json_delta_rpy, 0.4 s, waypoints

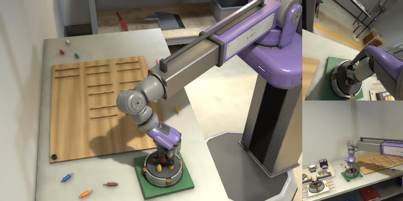R 618 257 950, 0 0 -100, -77 64 0, 3, tips 15 31 122, 16 61 122, 6 36 86, -9 32 79, -18 32 70. Base. Camera 997 916 1847, -32 -67 -67, -90 43 0

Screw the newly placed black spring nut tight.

{"arm": {"position": {"x": 0.7, "y": -0.4, "z": -0.5}, "rotation": {"roll": 0.0, "pitch": 0.0, "yaw": -42.0}, "grip": 0.00, "thumb": {"thumb_x": 2.1, "thumb_y": 17.5, "thumb_z": -6.3}, "index": {"index_x": 2.2, "index_y": -16.1, "index_z": -5.2}, "middle": {"middle_x": 0.0, "middle_y": -2.9, "middle_z": -6.3}, "ring": {"ring_x": 0.1, "ring_y": -1.6, "ring_z": -6.2}, "little": {"little_x": 1.4, "little_y": -1.4, "little_z": -6.3}}, "base": {"forward": -0.1, "left": 0.0, "turn_left": 0.0}}
